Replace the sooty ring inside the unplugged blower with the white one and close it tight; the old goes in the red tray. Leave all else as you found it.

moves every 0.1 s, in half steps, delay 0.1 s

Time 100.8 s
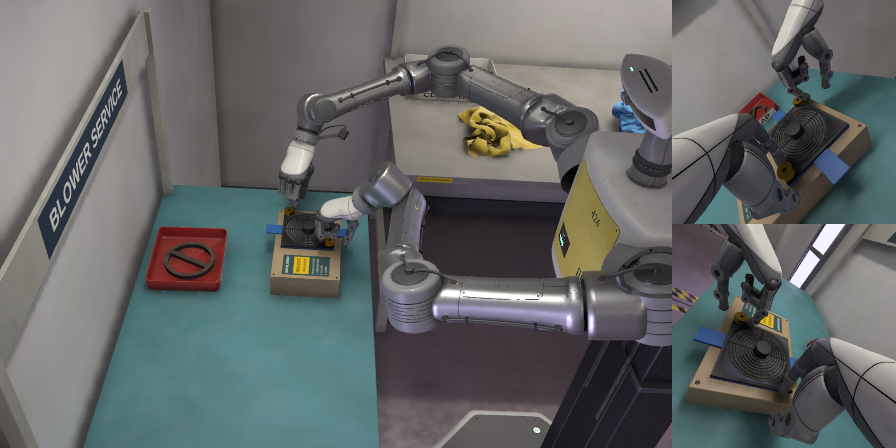C540 R492767582500600500460500409016t515526634i517569634m507547580r489543571e581692622 L514767549500600500597500477021t515473634i515419636m507453580r489456571e546712453

R504498476i499506501e490498493 L517498511i501508499
R495498476i499508501 L523498505i501509499
R488496478i498509502 L525498497i501508498
R483496481i498511502 L524500490i500509498
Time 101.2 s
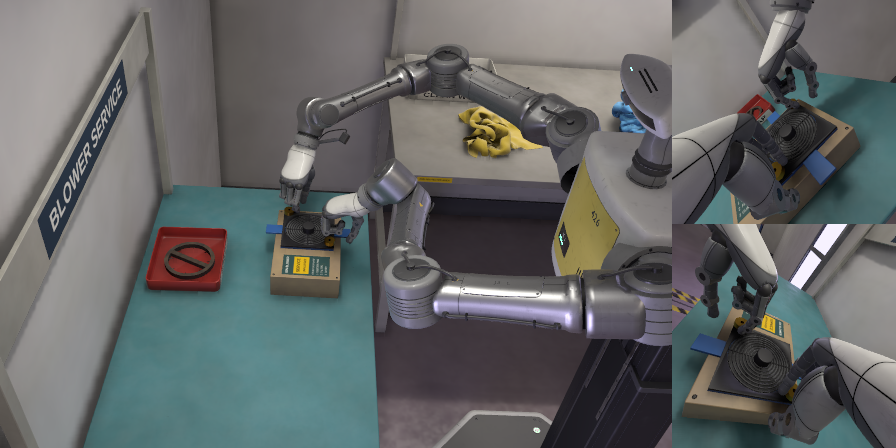C540 R492767578501600500460500408015t515526634i518569634m507547580r489543571e580691621 L518767551500600500597500476019t515473634i517423636m507453580r489456571e547713454

R477496486i497511502 L519500483
R473498496i497512502 L514500477
R476500505 L507500476i500498501
R483498509i500499500 L502498477i500496501
